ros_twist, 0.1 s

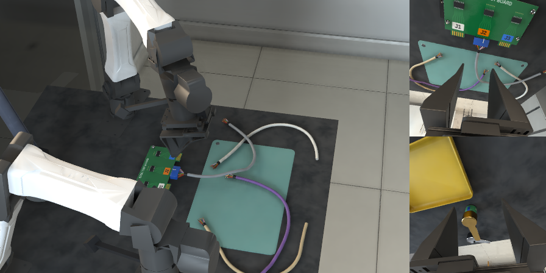R 394 -296 121, 3 -5 -100, 1 100 -5, 75. L 294 103 120, 19 1 -98, -14 99 -1, 44. Camera 762 -874 1116, -28 69 -67, 94 35 -4

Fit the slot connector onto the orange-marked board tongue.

finished: true
